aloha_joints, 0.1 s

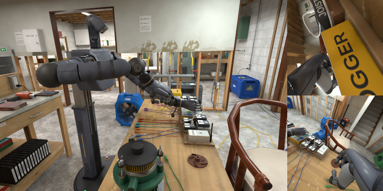R joints 94 77 -92 104 93 -52 23, 539 -330 274, -5 27 -96, 98 18 0, 11, tips 17 28 106, 18 66 108, 6 44 74, -10 40 66, -21 39 60. L joints 45 13 -62 57 -48 -34 24, 768 125 83, 81 54 -25, -57 81 -10, 1, tips 16 -35 106, 19 -56 108, 7 -45 62, -10 -43 56, -22 -42 51. Torso joints 739. Base. Camera 625 -1016 532, -23 93 -30, 97 23 -3
[0.788, 0.223, -1.077, 0.989, -0.839, -0.588, 0.411, 0.01, 0.016, -0.035, 0.106, 0.019, -0.056, 0.108, 0.007, -0.045, 0.062, -0.010, -0.043, 0.056, -0.022, -0.042, 0.051, 1.646, 1.337, -1.601, 1.823, 1.628, -0.915, 0.394, 0.12, 0.017, 0.028, 0.106, 0.018, 0.066, 0.108, 0.006, 0.044, 0.074, -0.010, 0.040, 0.066, -0.021, 0.039, 0.060, 0.739, 0.000, 0.000, 0.000]

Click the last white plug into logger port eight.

[0.786, 0.223, -1.078, 0.986, -0.841, -0.587, 0.414, 0.00, 0.019, -0.047, 0.101, 0.021, -0.045, 0.102, 0.007, -0.045, 0.063, -0.011, -0.042, 0.056, -0.021, -0.041, 0.051, 1.646, 1.335, -1.601, 1.821, 1.628, -0.915, 0.394, 0.12, 0.017, 0.028, 0.106, 0.017, 0.066, 0.109, 0.006, 0.044, 0.074, -0.010, 0.041, 0.066, -0.021, 0.039, 0.060, 0.739, 0.000, 0.000, 0.000]
